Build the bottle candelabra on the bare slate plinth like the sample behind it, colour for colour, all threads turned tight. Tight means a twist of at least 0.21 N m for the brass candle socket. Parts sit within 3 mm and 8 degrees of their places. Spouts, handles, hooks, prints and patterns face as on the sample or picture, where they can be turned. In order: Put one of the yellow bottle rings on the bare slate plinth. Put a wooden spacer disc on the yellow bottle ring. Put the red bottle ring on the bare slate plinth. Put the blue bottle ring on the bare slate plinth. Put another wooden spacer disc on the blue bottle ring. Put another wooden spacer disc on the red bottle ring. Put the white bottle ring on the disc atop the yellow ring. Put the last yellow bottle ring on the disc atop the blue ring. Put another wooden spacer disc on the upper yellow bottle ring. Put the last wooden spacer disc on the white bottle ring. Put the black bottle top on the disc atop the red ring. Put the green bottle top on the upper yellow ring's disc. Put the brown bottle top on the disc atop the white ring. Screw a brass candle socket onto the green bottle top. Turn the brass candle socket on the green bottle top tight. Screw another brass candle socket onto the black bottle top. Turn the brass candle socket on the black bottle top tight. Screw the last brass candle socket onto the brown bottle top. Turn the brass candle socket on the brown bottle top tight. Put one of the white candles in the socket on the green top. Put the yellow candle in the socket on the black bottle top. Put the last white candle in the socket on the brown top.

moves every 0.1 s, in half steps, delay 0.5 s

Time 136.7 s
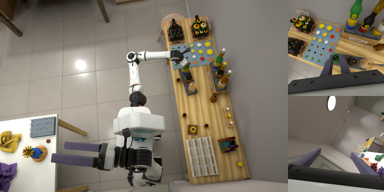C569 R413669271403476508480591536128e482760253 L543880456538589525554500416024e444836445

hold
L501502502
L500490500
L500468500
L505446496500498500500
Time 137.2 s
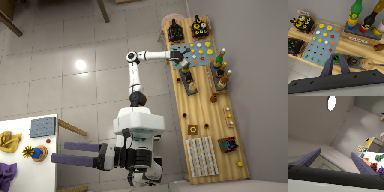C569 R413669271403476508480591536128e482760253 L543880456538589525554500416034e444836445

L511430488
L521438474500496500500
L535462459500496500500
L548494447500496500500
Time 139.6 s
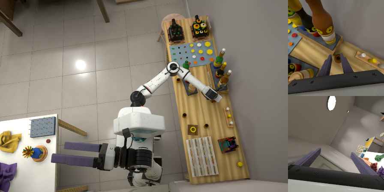C569 R413669270403476508480591536128e481760253 L596900395532589532569500428035e514831417

L498516501
L496532501498498501500
L498536501
L500528500500500500500
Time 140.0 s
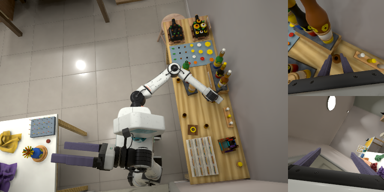C569 R413669271403476508480591536128e481760253 L597901394533589532569500428035e515831417

L500516500
L500506500
hold
L500500500500500500465
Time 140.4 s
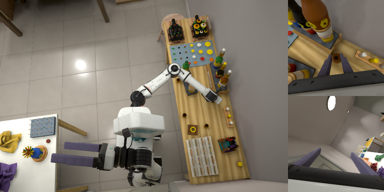C569 R413669271403476508480591536128e482760253 L596906394532589531570500429035e515833417

hold
hold
hold
hold
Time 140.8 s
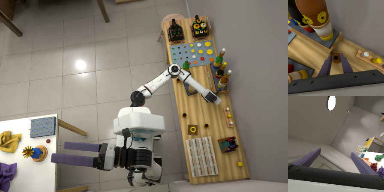C569 R413669271403476508480591536128e482760253 L596908394532589531570500428035e515834416

hold
L500496500
L500478500e500482500
L500452500
L500422500500502500500
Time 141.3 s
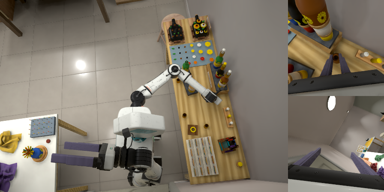C569 R413669271403476508480591536128e482760253 L596908394532589531570500428024e515834416

L497404499500504500500
L494394502500506500500
L487394506501506502500
L473398513501506502500
L460404519500506500500
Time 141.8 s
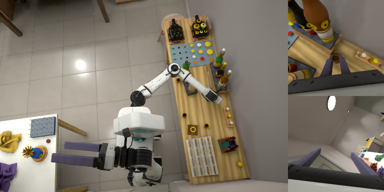C569 R413669271403476508480591536128e482760253 L596901394533589531570500428024e515831417

L448412527500506500500
L437422533500508500500
L428432538501508502500
L421442540501506502500e434486542
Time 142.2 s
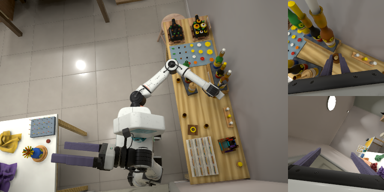C569 R413669271403476508480591536128e482760253 L593876395534589530566500425024e510821420

L413456543501506502500
L409470544501506502500
L415484542
L426496539500502500500
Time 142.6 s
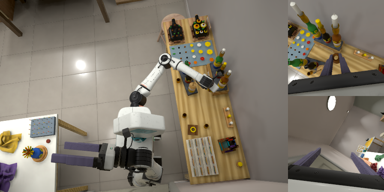C569 R413669271403476508480591536128e482760253 L580858402536589528561500421024e499817429

L452510526501502502500
L476520512499502503500
L492518502
hold
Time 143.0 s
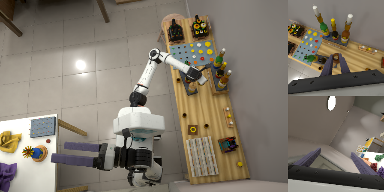C569 R413669271403476508480591536128e482760253 L561851412537589526558500419024e482818439

hold
hold
L502518499
L502538499502500499500
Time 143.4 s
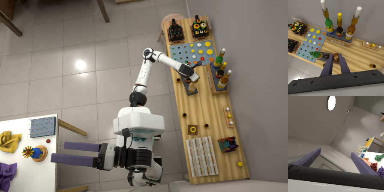C569 R413669271403476508480591536128e482760253 L554854415537589525557500418024e475822442

L502562499
L500580500
L500582500
L500570500
L500548500
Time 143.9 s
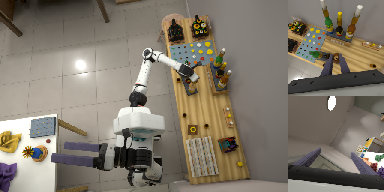C569 R413669271403476508480591536128e482760253 L554856415537589526557500418024e475823442

L500528500
L498518501
L500514500
L499510498
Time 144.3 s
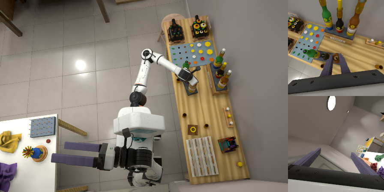C569 R413669271403476508480591536128e482760253 L555873415537589526557501418024e472827443

hold
hold
hold
L500502500498500501514
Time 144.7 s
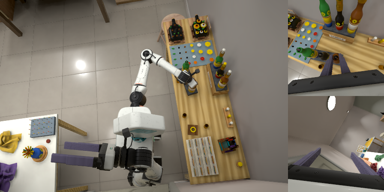C569 R413669271403476508480591536128e482760253 L554879415537589526557501418024e471828443

hold
hold
L500502500500500500500
hold
hold
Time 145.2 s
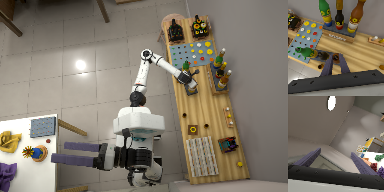C569 R413669271403476508480591536128e482760253 L554880415537589526557501418024e471829443

L500496500
L497482499
L492466494
L474462485497504503500
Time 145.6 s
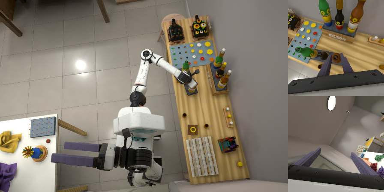C569 R413669271403476508480591536128e482760253 L554880415537589526557501418038e471829443

L455468479494508508500
L448488489493510511500
L451512503493510511503
L455544525492512515500
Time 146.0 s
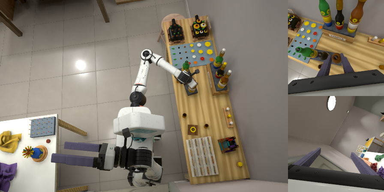C569 R413669271403476508480591536128e482760253 L554879415537589526557500418038e471829443

L460570540490516520500
L465582549488518523500
L467586553487520525500
L467586555490520526500
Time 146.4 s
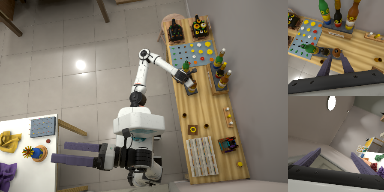C569 R413669271403476508480591536128e482760253 L545873412534592520552500415038e464829445

L469586554491520524500
L470580552494518521500
L472572549495514516500
L481556533497510511500
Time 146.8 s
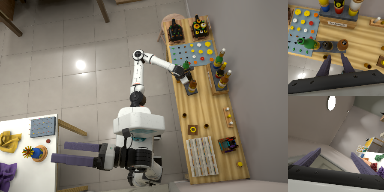C569 R413669271403476508480591536128e482760253 L536888421521597510541500409041e454832445

L491540518
L497520505501502502500
L498506501
hold
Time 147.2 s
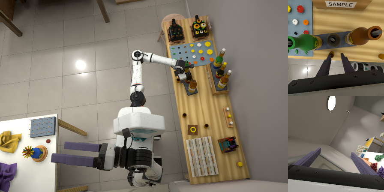C569 R413669271403476508480591536128e482760253 L530906433504600501528500404041e453833445

hold
L500510500
L500524500
L500534500
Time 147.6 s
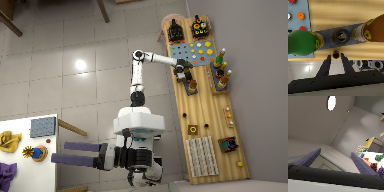C569 R413669271403476508480591536128e482760253 L528914436500600500524500403041e454833445

L502536499
L500530500
L500520500
L500510500
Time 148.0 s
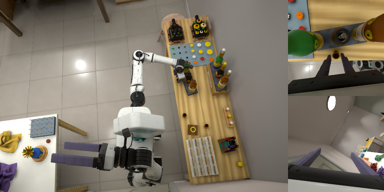C569 R413669271403476508480591536128e482760253 L527916436500600500524500403041e455833445

hold
hold
L500500500502500499460
hold
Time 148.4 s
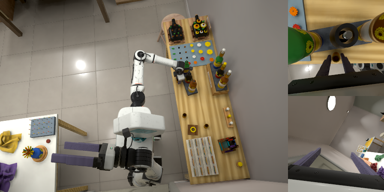C569 R413669271403476508480591536128e482760253 L528923436500600500524500403041e456833445

hold
hold
L500496500
L500478500
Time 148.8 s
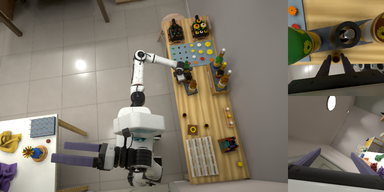C569 R413669271403476508480591536128e482760253 L528923436500600501524501403041e456833445

L502454499500496500500
L500430500500486500500
L500412500498476501500
L503408501498468501500
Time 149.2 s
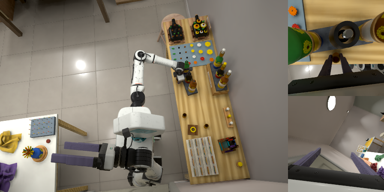C569 R413669271403476508480591536128e482760253 L528923436500600501524501403031e456833445

L504410507500464500500
L508416512501464502500
L512422517501464502500
L517428520500464500500
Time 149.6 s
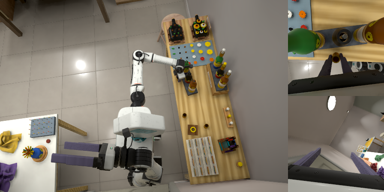C569 R413669271403476508480591536128e482760253 L528909436500600500534500406031e453833445

L521428527500462500500
L526428534500462500500
L531430538500464500500
L532434540503470501500
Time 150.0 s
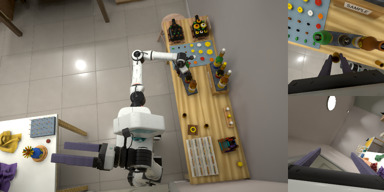C569 R413669271403476508480591536128e482760253 L529892438500600500555500416031e454832445

L529442537503476501500
L521470525502484499500
L511498515502492499500e507490496
hold
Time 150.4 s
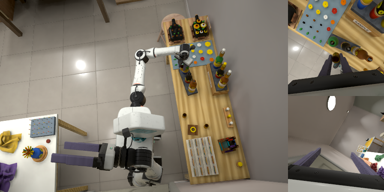C569 R413669271403476508480591536128e482760253 L535874445500600499578500438031e463830445

L503502501
hold
hold
L507500510497500499500
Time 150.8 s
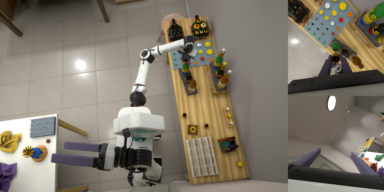C569 R413669271403476508480591536128e482760253 L539867451499600500586501449031e470828443

L513502521
L512504519
L509504514
L504506507
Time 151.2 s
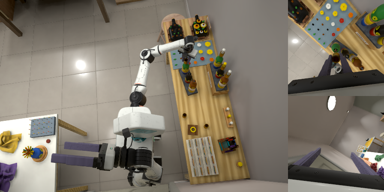C569 R413669271403476508480591536128e482760253 L540868451500600501586501449031e470827444

L503510501
L500512500
L500512500
L500514500
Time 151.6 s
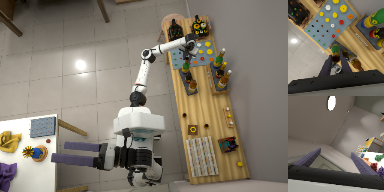C569 R413669271403476508480591536128e482760253 L542868455500600499586500449031e473827443

L500514500
L500512500
hold
hold
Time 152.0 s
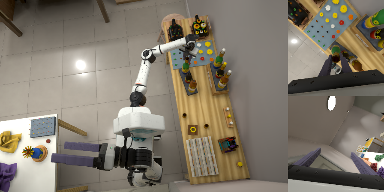C569 R413669271403476508480591536128e482760253 L542871455500600500586500449031e472827443

L502502499500544500500
L502502499500586500500
L502502499500600500500
L502502499500600500500
L502502499500602500500
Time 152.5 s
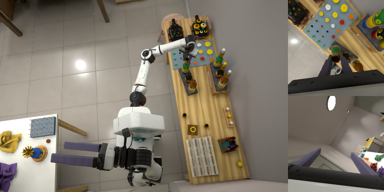C569 R413669271403476508480591536128e482760253 L542872455500600500586500449031e472828443

L502502499500604500500
L502502499500602500500
L502502499500602500500
L502502499500602500500
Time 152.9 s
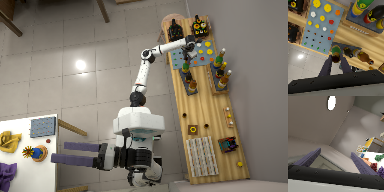C569 R413669271403476508480591536128e482760253 L542872455500600500543500410031e472828443

L502502499500602500500
L501502497500602500500
L501502497500602500500e497494499
L502502499500604500500
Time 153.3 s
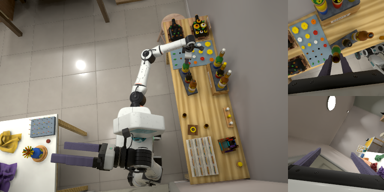C569 R413669271403476508480591536128e482760253 L542872455500600500479500402031e472828443

L502502499500604500500
L502502499500602500500
L501502497500602500500
L501502497500602500500
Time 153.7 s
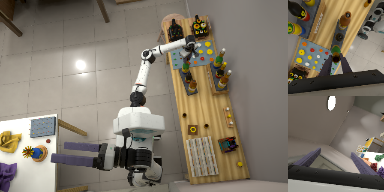C569 R413669271403476508480591536128e482760253 L542872455500600500412500452031e472828443

L501502497500602500500
L502502499500602500500
L502502499500596500500
L502502499500560500500
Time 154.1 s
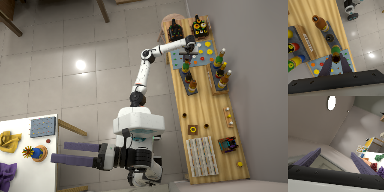C569 R413669271403476508480591536128e482760253 L542873456500600501403500526031e472828443

L502502499500522500500
hold
hold
L502502499501500502510
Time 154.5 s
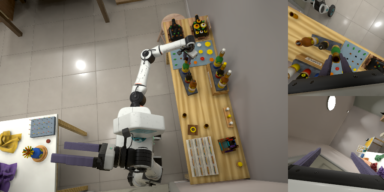C569 R413669271403476508480591536128e482760253 L542873455501600501440500580031e471828443

L502502499500500500509
L502502499500500500500
hold
L500502500500492500500
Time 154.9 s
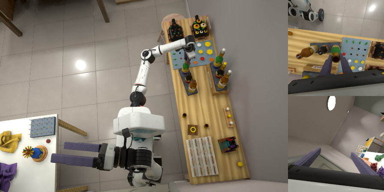C569 R413669271403476508480591536128e482760253 L542873455501600500463500593031e471828443

L498500501500454500500
L498500501500416500500
L500500500500398500500e499494498
L500500500500392500500
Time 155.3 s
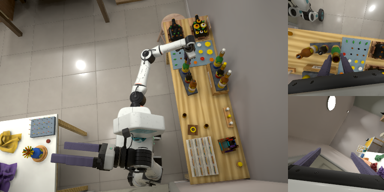C569 R413669271403476508480591536128e482760253 L543873455500600501463500593040e472828443

L500498500500392500500
L500500500500392500500
L500500500499392498500
L500500500500394500500
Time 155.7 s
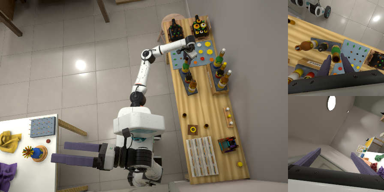C569 R413669271403476508480591536128e482760253 L542873455500600501428499569040e472828443

L500500500500394500500
L499500498500392500500
L499500498500392500500
L500500500499392498500
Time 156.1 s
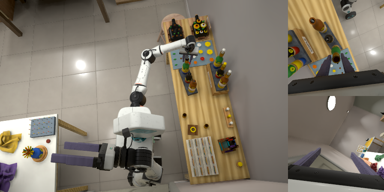C569 R413669271403476508480591536128e482760253 L542873455499600501400500495040e472828443

L500500500499392498500e496494499
L500500500500394500500
L500500500500394500500
L500500500500392500500
